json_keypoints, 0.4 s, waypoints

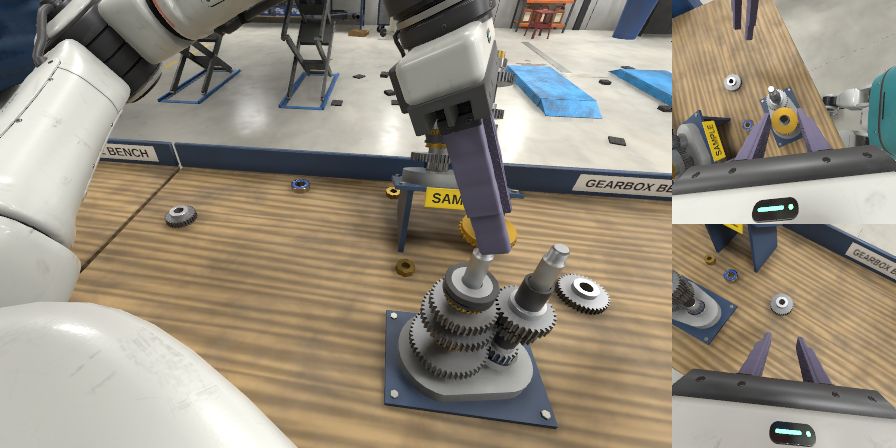R 593 -175 145, 33 45 -83, 81 -58 0, 47. L 407 92 265, 13 -43 -89, -96 -29 0, 49. Base. Head 40 40. Camera 135 54 455, 58 49 -64, 65 -76 0
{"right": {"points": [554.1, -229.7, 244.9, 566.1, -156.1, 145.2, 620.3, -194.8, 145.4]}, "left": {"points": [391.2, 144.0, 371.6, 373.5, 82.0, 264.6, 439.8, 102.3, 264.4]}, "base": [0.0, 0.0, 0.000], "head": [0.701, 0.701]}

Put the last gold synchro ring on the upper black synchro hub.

{"right": {"points": [553.9, -229.5, 245.3, 565.6, -155.6, 145.7, 619.9, -194.1, 145.8]}, "left": {"points": [393.5, 141.2, 370.9, 381.2, 80.1, 264.2, 437.9, 97.5, 264.1]}}
